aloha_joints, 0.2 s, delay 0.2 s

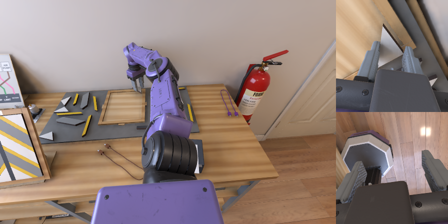R joints 169 -16 -18 130 40 -55 -19, 377 -312 146, 0 0 -100, 0 -100 0, 94. L joints 151 80 -120 39 89 -94 46, -66 838 59, 1 0 -100, 69 72 0, 39. Torso joints 635. Base. Head 86 45. Camera 56 81 593, 5 71 -71, 100 -7 0
[2.629, 1.395, -2.092, 0.683, 1.553, -1.647, 0.796, 0.42, 2.956, -0.272, -0.319, 2.268, 0.690, -0.962, -0.327, 1.00, 0.635, 0.000, 0.000, 0.000, 1.500, 0.785]

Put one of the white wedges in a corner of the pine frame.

[2.623, 1.418, -2.057, 0.666, 1.522, -1.615, 0.803, 0.39, 2.955, -0.272, -0.319, 2.268, 0.689, -0.962, -0.328, 1.00, 0.635, 0.000, 0.000, 0.000, 1.500, 0.785]
